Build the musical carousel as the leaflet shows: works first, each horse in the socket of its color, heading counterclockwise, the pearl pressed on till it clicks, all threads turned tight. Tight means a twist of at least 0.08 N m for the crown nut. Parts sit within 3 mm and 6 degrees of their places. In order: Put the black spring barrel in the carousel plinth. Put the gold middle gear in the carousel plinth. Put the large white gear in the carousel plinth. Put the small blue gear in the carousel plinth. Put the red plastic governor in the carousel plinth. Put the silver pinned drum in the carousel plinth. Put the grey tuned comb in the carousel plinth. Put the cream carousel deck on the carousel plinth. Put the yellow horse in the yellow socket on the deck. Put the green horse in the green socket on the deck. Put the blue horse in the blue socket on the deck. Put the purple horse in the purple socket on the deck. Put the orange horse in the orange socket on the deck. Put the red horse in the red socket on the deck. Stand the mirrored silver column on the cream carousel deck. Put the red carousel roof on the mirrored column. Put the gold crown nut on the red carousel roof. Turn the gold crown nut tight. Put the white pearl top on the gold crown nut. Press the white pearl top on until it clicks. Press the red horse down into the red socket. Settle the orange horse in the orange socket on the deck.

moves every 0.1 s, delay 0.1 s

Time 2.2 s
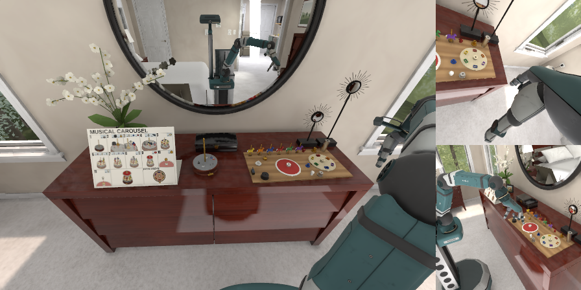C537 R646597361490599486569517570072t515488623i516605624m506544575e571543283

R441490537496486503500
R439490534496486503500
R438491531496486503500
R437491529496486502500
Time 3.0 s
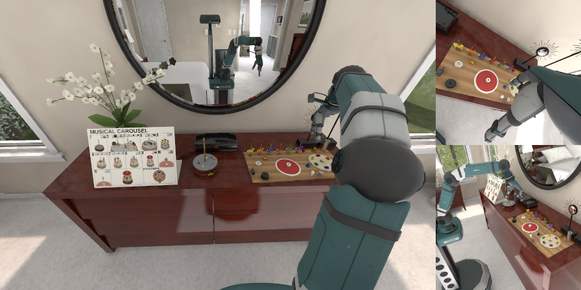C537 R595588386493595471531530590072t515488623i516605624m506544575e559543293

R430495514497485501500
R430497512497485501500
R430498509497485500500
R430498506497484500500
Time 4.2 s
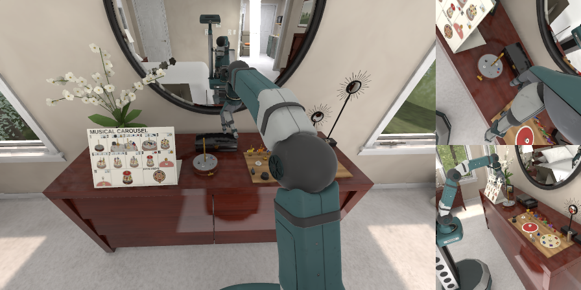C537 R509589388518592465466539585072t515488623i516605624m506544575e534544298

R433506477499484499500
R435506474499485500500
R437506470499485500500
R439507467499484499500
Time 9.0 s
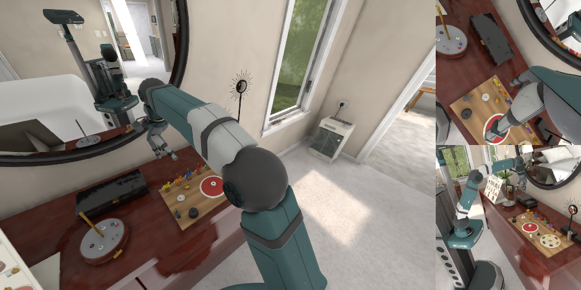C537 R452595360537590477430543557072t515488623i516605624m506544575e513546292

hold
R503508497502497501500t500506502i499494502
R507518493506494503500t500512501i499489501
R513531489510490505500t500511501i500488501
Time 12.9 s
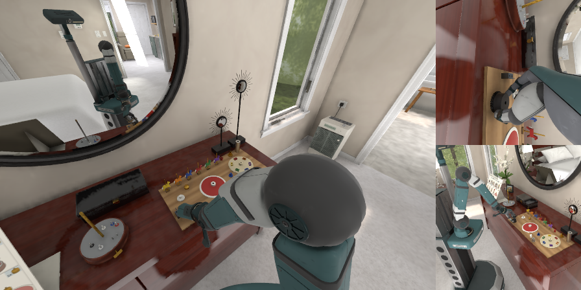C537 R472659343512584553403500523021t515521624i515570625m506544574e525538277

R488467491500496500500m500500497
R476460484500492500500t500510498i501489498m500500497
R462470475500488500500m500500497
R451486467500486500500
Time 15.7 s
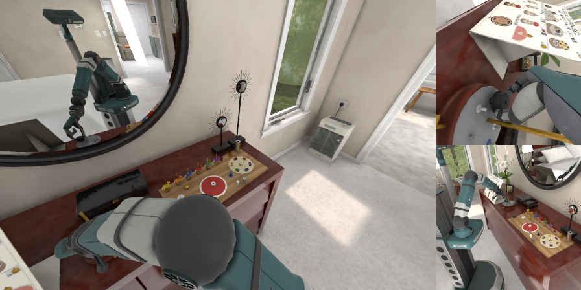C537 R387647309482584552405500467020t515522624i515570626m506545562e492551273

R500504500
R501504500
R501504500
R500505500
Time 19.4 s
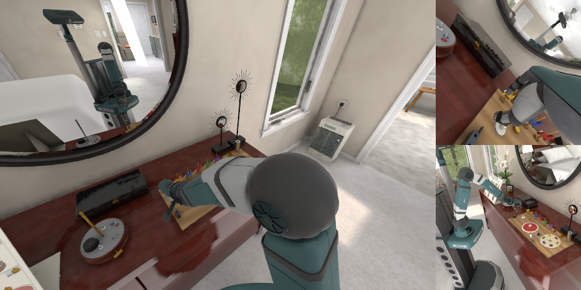C537 R447645353485596522429474566027t515518624i515576626m506543574e521539280

R550502552493526512500
R550502551494526513500
R550502551495525513500
R550502550496524513500
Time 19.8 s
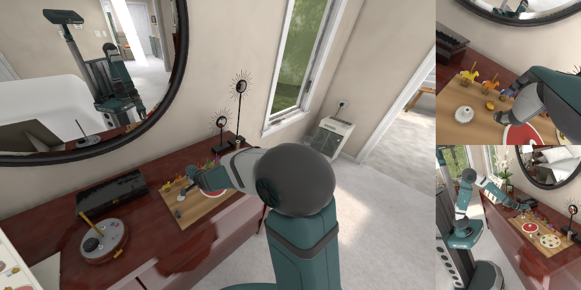C537 R469646376473594519470473592027t515518624i515576626m506543574e525541287

R550503550496524514500
R550503549496524514500
R550503549497523515500
R550503549498522515500
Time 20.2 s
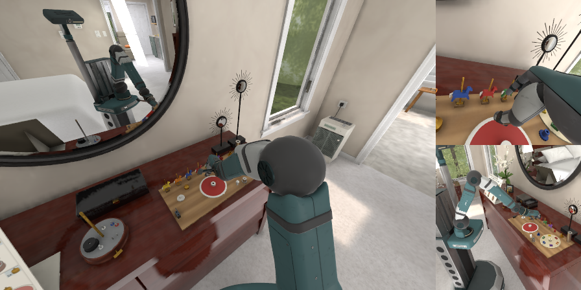C537 R486647394462590523505477597027t515518624i515576626m506543574e528544296

R550503549499521515500
R550503548499521515500
R550503547499520515500
R550503546500519515500
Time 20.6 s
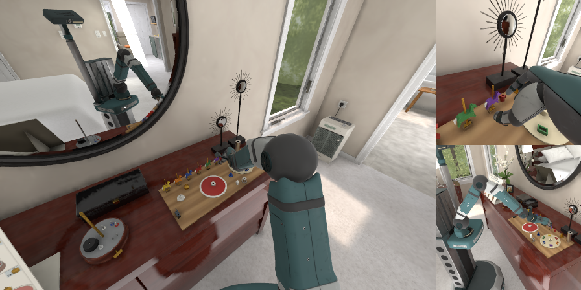C537 R507648417451579536544487589027t515518624i515576626m506543574e533550307

R547503544501518514500
R543503540501516513500
R533502530501512510500
R522501519501508506500
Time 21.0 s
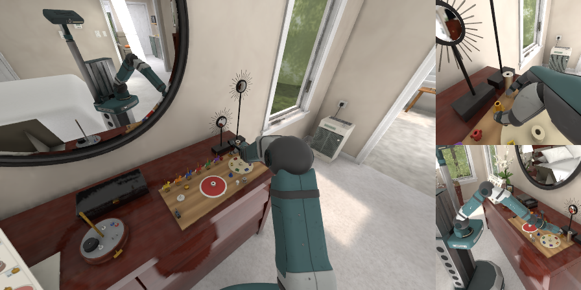C537 R525648435446568549566498575027t515518624i515576626m506543574e539558317

R512501509501504503500
R506501503
hold
hold
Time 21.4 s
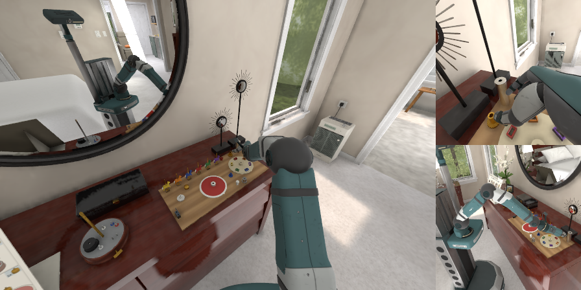C537 R529648439445566552569500572027t515518624i515576626m506543574e541561320

Rt500505500i500494500
hold
Rt500505500i500493500
Rt500504500
Rt500501500
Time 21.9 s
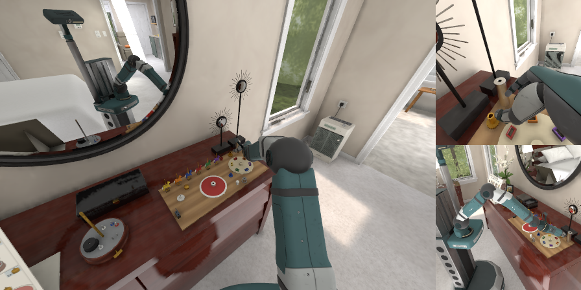C537 R529648439446566552569500572021t515522624i515571626m506543574e541561320

Rt501505499i501493498m500500499
R499500501t500502500i500499500m500500501
R492504502500499500500t500502500
R484509504500497500500
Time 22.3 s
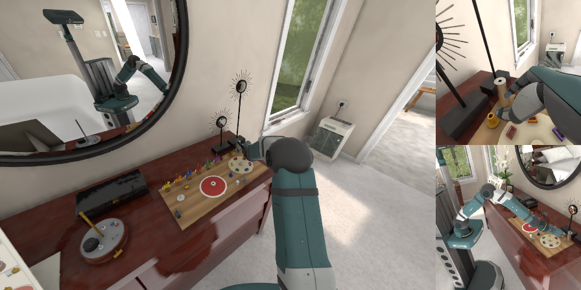C537 R529648439446566552569500572013t515526624i516565625m506543573e541561320

R482513505500497500500i500501500
R484516504500497500500
R489516502
R496515501
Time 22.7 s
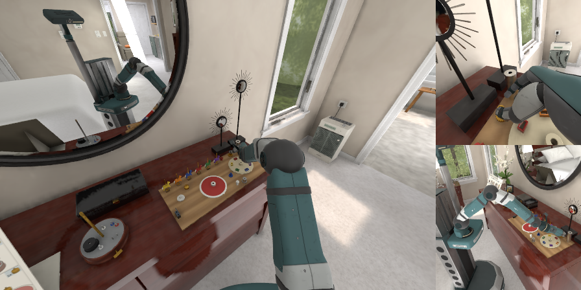C537 R522654441444566550566500575015t515526624i515568626m506543575e538565324

R500510500
hold
hold
hold
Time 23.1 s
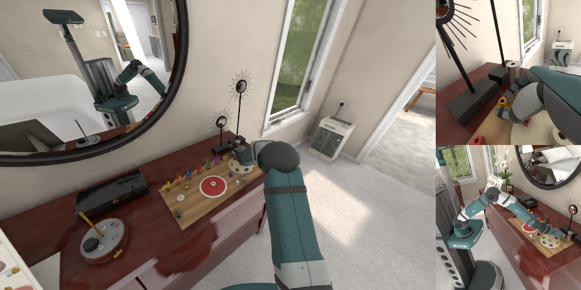C537 R521658441443566550566500575015t515526624i515568626m506543575e538568326

Rt500505500i500495500
hold
Rt500505500i500494500
Rt500504500i500494500
Rt500504500i501494500
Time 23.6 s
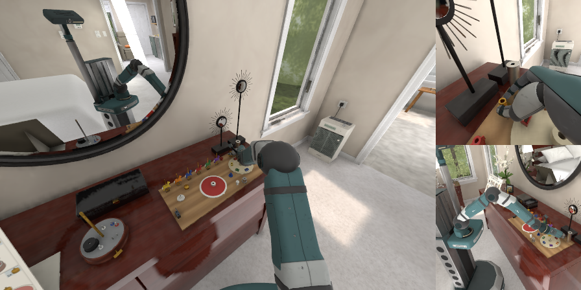C537 R521658441443566550566500575008t515530624i515563626m506543575e538568326

Rt500504500i501494500
Rt500502499i500497499
Rt501506498i501493497m500500498
Rt501510497i502490496m500500497
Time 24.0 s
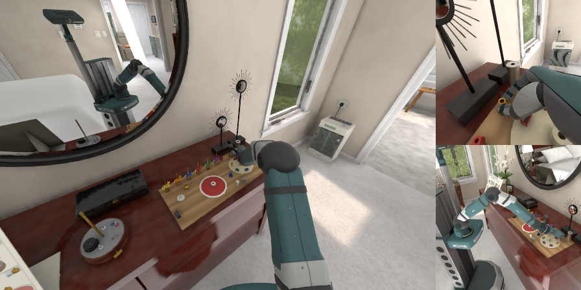C537 R521658441443566550566500575004t515532625i516559626m506543575e538568326

Rt501511497
Ri501490497m500500497
Rm500500497
Rm500500497
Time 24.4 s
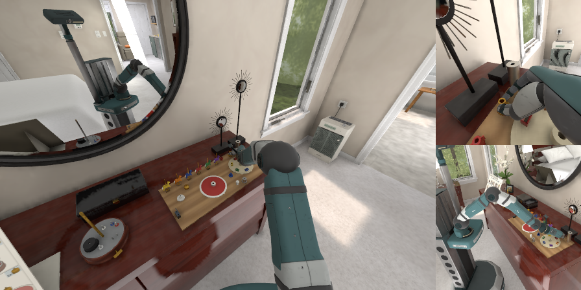C537 R521658441443566550566500575003t515533624i517558625m506543572e538568326

Rm500500497
hold
R499495498m500500497
R498487495
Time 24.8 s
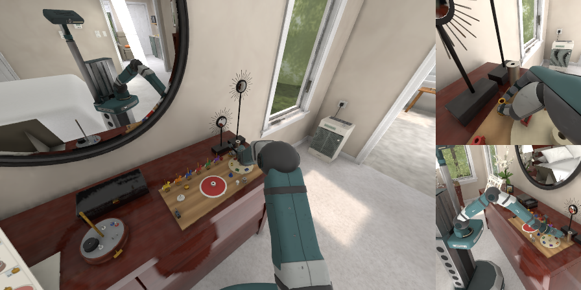C537 R521658441443566549566500575003t515533624i516558625m507544568e538568325

R493481483500499500500m500500497
R486480464500497500500
R481481450500496500500m500500497
R478482443500495500500
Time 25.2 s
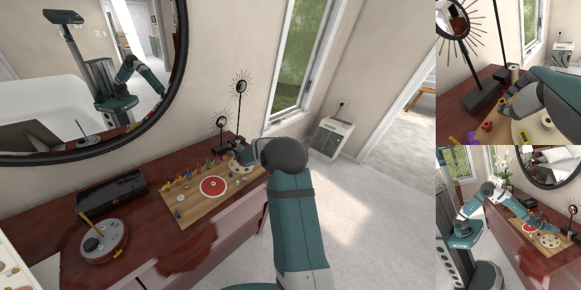C537 R518651432442566549564500576003t515533624i516558625m507544565e537560318

R476484441500494500500
R475484440499494500500m500501499
R473484441499493500500
R470483442499492500500
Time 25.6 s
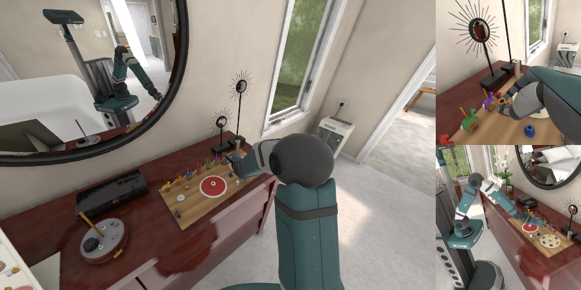C537 R509644407439566544559500581003t515533624i516558625m507544563e535546301

R464483446499491500500
R457483452499489500500
R451483458499487500500
R446482462500486500500
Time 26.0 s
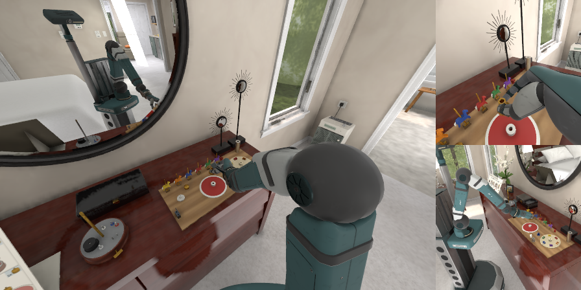C537 R492635382433566534545500589004t515533624i516558625m507545563e534538283

R443482464500486500500
R442482465499485500500
R442482465499485500500
R442481465500485501500
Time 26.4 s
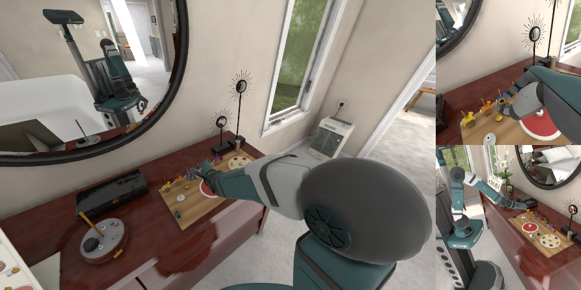C537 R472629368428566521528500596004t515533624i516558625m507545563e534535273

R442481465500486501500
R442482464500486501500
R442482464500486500500
R442481464500486500500
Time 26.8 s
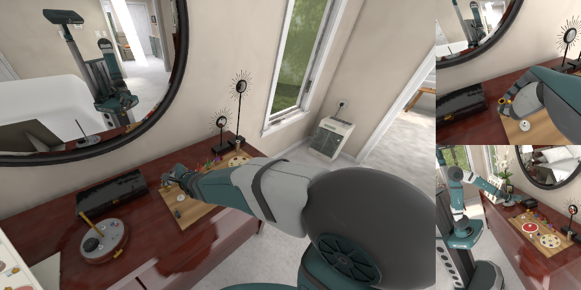C537 R445620352425566504505500600004t515533624i516558625m507545563e533535268

R442481464499486500500
R442482464499487501500
R443482464500487501500
R443481463500488501500
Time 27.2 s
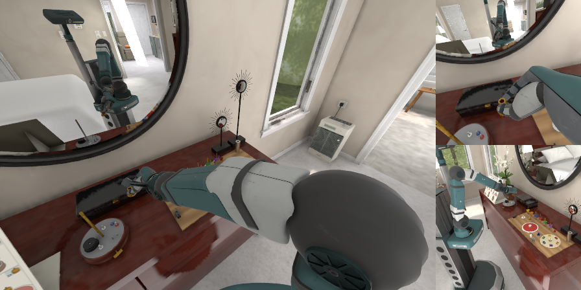C537 R421612337426566489486500599004t515533624i516558625m507545563e528535268

R445483464500489500500
R447487466500489500500
R456494472500492501500
R472504481500495501500
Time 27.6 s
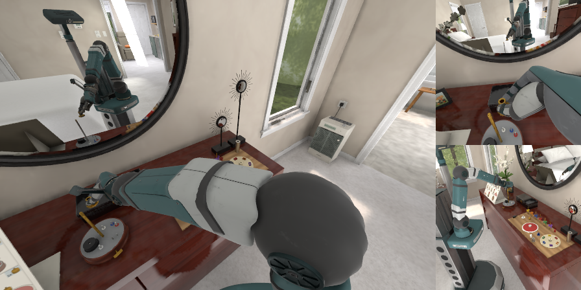C537 R399606323428566478470500595004t515533624i516558625m507545563e520537270

R486507489
R495504495
hold
R499500499500500500500t502511497
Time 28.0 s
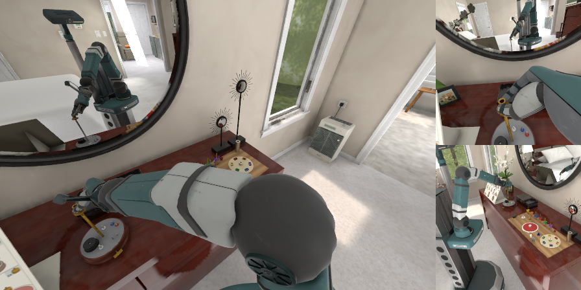C537 R393608319429566475467500594004t515533624i516558625m507545563e515539271

hold
R500500499
hold
hold
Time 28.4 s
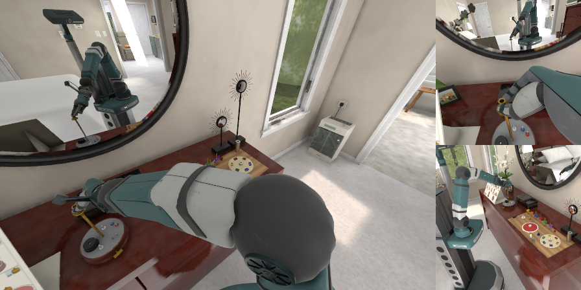C537 R393608319429566475467500594004t516533624i516558626m507545563e515539271

hold
R501499500
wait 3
R500500499
R501500499
R501502499500500500500
